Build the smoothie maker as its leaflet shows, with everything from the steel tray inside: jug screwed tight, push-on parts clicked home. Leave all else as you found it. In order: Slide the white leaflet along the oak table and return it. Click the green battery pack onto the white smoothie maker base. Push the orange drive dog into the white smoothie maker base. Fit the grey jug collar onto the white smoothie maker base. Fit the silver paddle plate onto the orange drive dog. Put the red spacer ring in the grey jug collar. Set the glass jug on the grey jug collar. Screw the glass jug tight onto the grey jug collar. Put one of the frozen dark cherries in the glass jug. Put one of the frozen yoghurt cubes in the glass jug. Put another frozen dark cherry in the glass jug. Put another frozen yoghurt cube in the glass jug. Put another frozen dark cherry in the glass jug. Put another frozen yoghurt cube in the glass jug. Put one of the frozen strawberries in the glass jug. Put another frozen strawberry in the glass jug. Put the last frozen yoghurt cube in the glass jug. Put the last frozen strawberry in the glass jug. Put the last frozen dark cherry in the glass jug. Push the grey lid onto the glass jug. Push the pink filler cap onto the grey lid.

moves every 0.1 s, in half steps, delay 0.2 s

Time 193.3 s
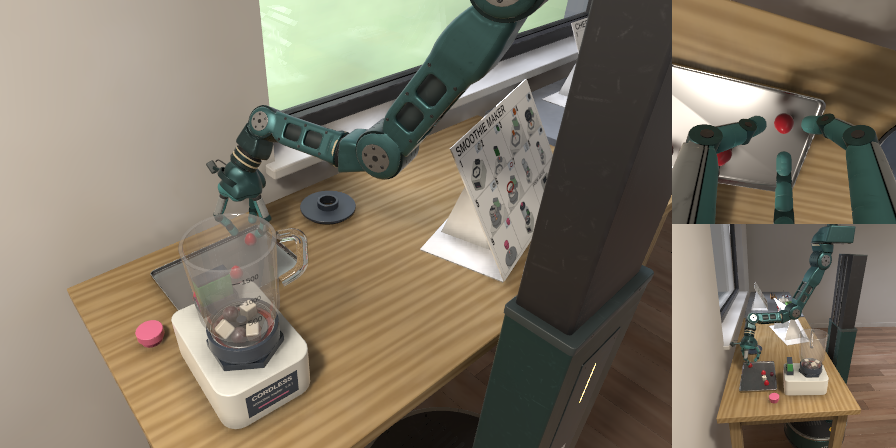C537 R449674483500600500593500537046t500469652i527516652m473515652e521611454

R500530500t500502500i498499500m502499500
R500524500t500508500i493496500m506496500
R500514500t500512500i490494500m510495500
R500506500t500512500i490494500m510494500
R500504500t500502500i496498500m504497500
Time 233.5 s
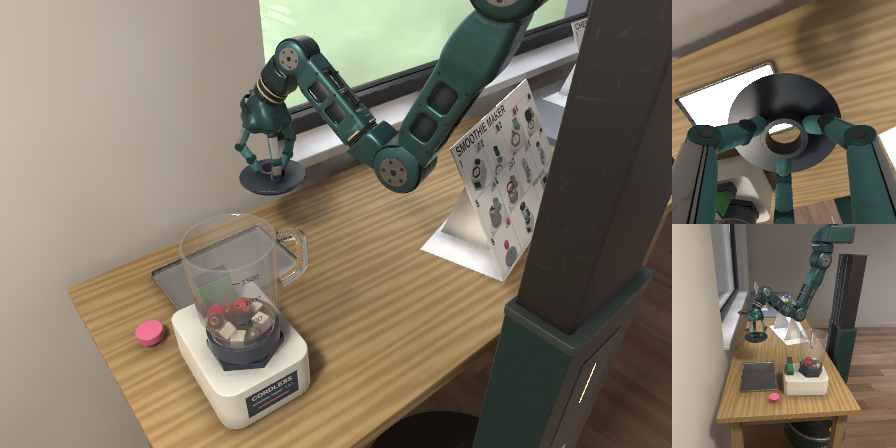C537 R465637482500600500598500481046t500469652i527516652m473516652e529616449

R435426414498466499500
R434426416498468499500
R435426417499468502500
R438426417499468502500
R440430421499470502500
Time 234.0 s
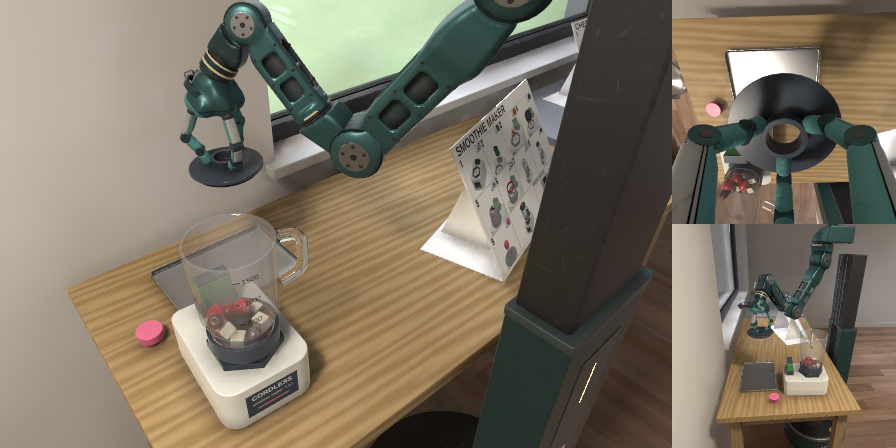C537 R446616458500600500599500514046t500469652i527516652m473516652e509606447

R448438430499474502500
R460450444499478502500
R474464462499486502500
R484478478499492502500
R492490491499496502500
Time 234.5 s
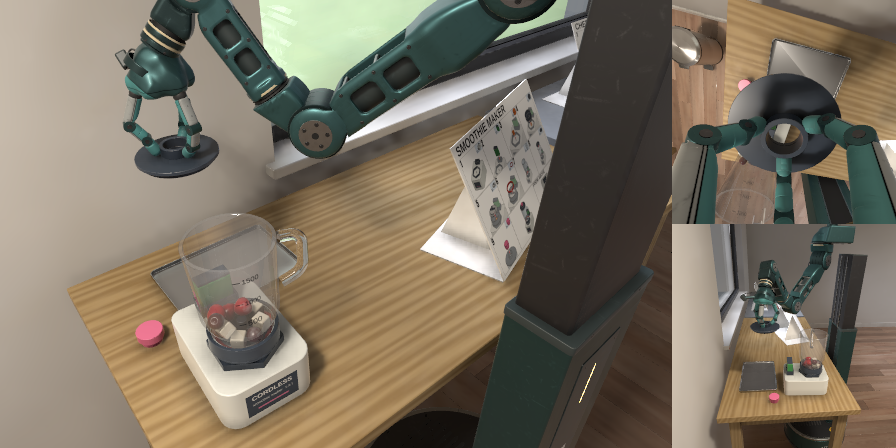C537 R433601441500600500593500536046t500469652i527516652m473516652e493593441

Ri480490492m520490492
Ri480490492m520490492
Ri480490492m520490492
Ri480490492m520490492 B499500500
Ri480490492m520490492 B493500500
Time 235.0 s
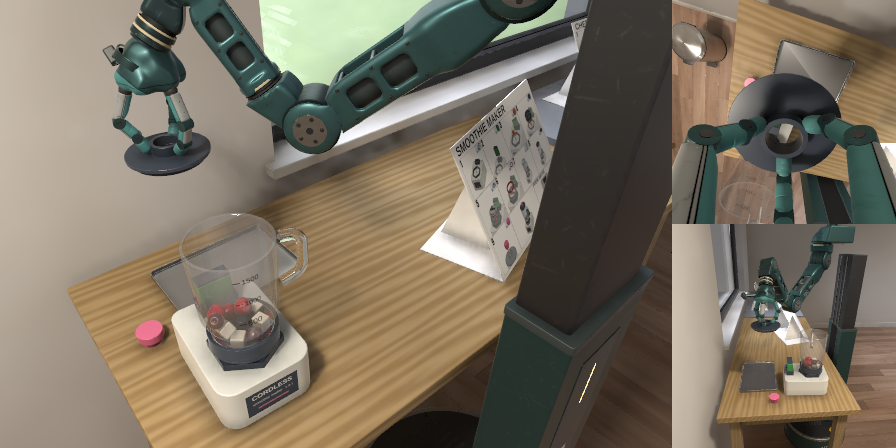C537 R431598438499600499592501540046t500469652i527516652m473516652e491590439

Ri480490492m520490492 B480500499
Rt500514495i480490492m520491492 B466500498
Ri480490492m520491492 B454500497
Ri480490492m520491492 B445500497
Ri480490492m520491492 B439500497
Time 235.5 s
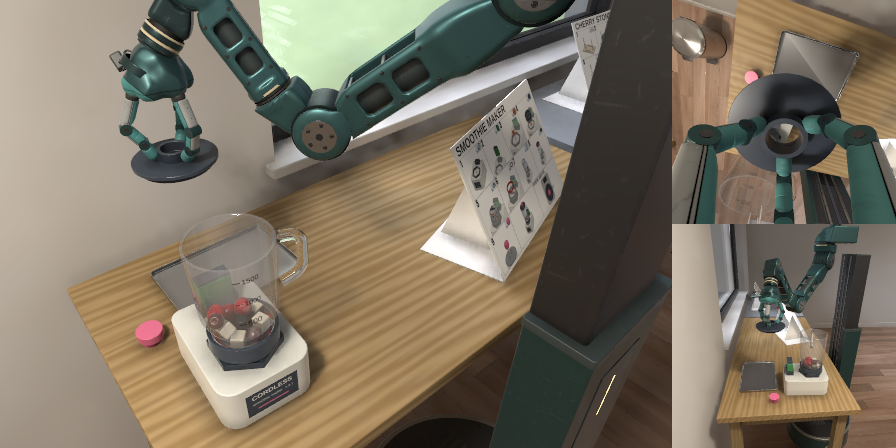C537 R436599432499600499592501540046t500469651i527516652m473516652e496590434

Ri480490492m520491492 B437500496
Ri480490492m520491492 B439500496
Ri480490492m520491492 B444500496
Ri480490492m520491492 B454500497
Ri480491492m520491492 B466500498
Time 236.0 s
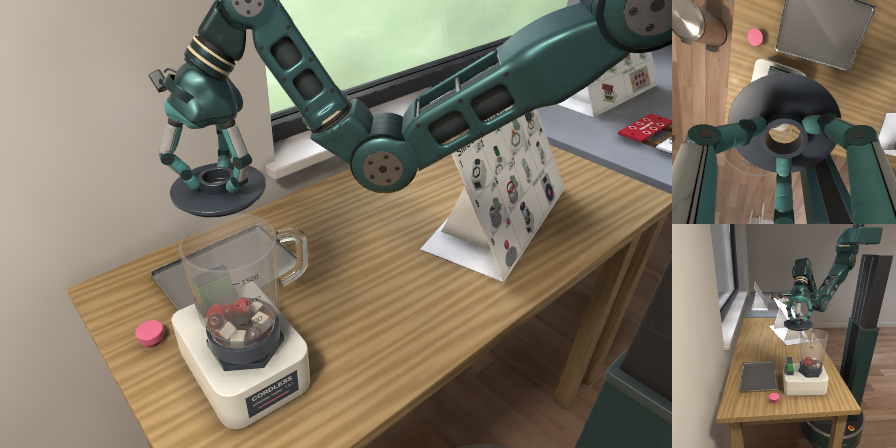C537 R458598408499600499592501539046t500469651i527516652m473516652e516590411

Ri480491492m520491492 B479500499
Ri480491492m520491492
Ri480491492m520491492
R494502508i480491492m520491492
Ri480491492m520491492
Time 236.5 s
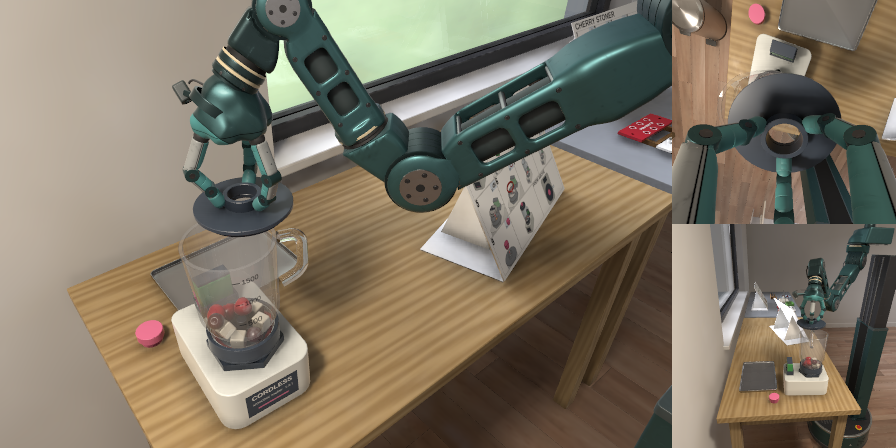C537 R467598398499600500592501538046t500469651i527516652m473516652e526590399

Ri480491492m520491492
Ri480491492m520491492
Ri480491492m520491492
Ri480491492m520491492
Ri480491492m520491492
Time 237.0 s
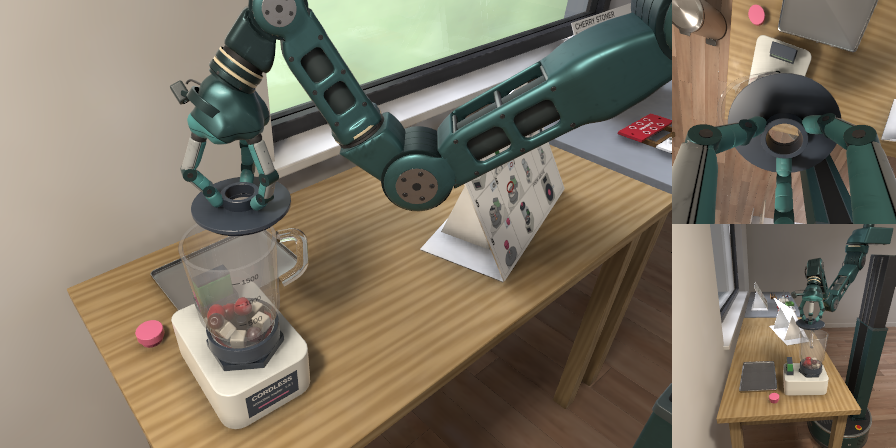C537 R466598399499600500592501538046t500469651i527516652m473516652e526590400

Ri480491492m520491493
Ri480491492m520491493
R499498492500498500500i480491492m520491492
R493498482500494500500i480491492m520491492
R483504472500490500500i480491492m520491492
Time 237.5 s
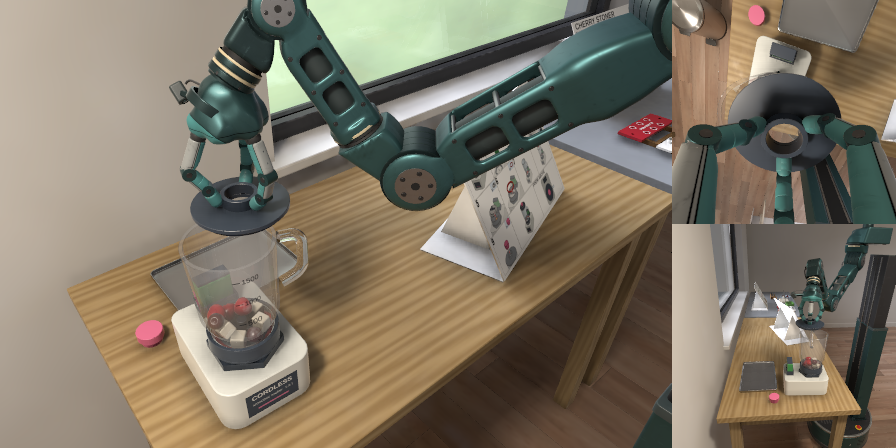C537 R466598399499600499592501538046t500469651i527516652m473516652e526590400

R479514464502488501500i480491492m520491492
R481518468502490501500i480491492m520492492
R488518479500492500500i480491492m520492492
R496510489500496500500i479491492m520492492
Ri479491492m520492492
